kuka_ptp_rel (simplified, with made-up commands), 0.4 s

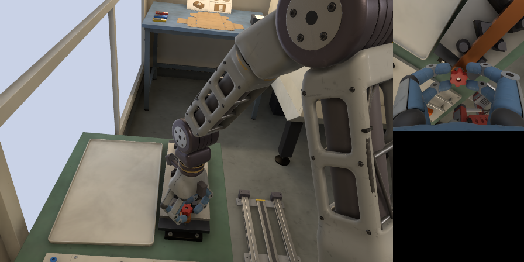R joints 55 22 127 0 31 84, 532 -349 892, 0 -1 -100, -77 -64 0, 25, tips 18 -20 130, 18 21 131, -18 21 131, -18 -21 131. Torso joints 385. Base. Camera 577 201 1518, -7 -83 -56, -99 2 10

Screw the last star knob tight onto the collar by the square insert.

PTP_REL {A1 0.06, A2 -0.01, A3 0.01, A4 0.34, A5 0.15, A6 -50.85}
GRIP(24.8)
